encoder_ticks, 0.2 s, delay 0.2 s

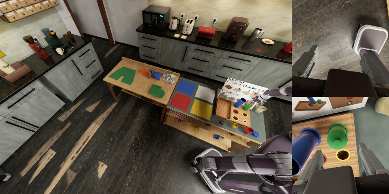R joints 48 82 -2 69 0 31 7, 392 -555 163, 0 -1 -100, -82 -57 0, 78. L joints 56 9 58 81 0 32 -56, 261 485 337, 0 0 -100, 0 -100 0, 94. Torso joints 901. Base. Camera 392 813 1286, 51 -25 -82, -47 -88 -3
2593,2979,2020,2830,2049,2406,2129,78,2685,2147,2702,2974,2048,2417,1411,94,901,0,0,2048

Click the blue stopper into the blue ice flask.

2637,2867,2095,3012,2049,2265,2085,78,2685,2148,2702,2974,2048,2417,1411,94,901,0,0,2048
